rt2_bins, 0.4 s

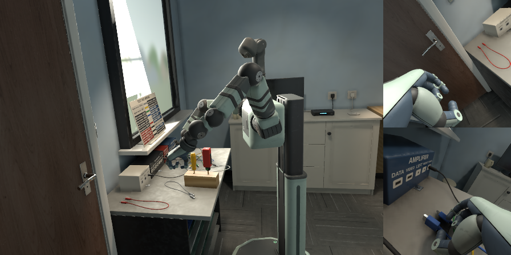R 483 -555 28, 40 -24 -89, -39 -92 7, 13, tips 14 22 90, 14 58 92, 5 36 62, -8 34 55. L 481 384 306, -3 -17 -98, -99 16 0, 10, tips 15 -24 90, 14 -55 91, 5 -37 62, -8 -34 56. Base. Camera 420 1417 739, -1 -97 -25, -100 3 -8

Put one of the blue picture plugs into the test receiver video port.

0 149 116 123 115 146 112 213 128 128 128 128 128 128 128 128 128 128 128 128 128 128 128 128 128 128 226 128 128 128 128 128 128 128 128 128 128 128 128 128 128 128
